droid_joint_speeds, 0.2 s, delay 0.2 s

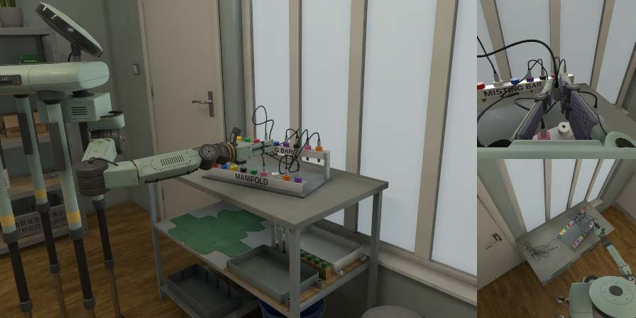R joints 88 85 -91 116 -140 1 46, 828 -108 968, 89 46 1, 46 -89 0, 11. Torso joints 573. Base. Camera 677 -1476 1313, 3 96 -27, 100 -4 -4

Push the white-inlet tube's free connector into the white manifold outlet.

[-0.12, -0.14, -0.07, -0.17, -0.03, -0.05, -0.12, 1.00, 0.000, 0.000, 0.000, 0.00]
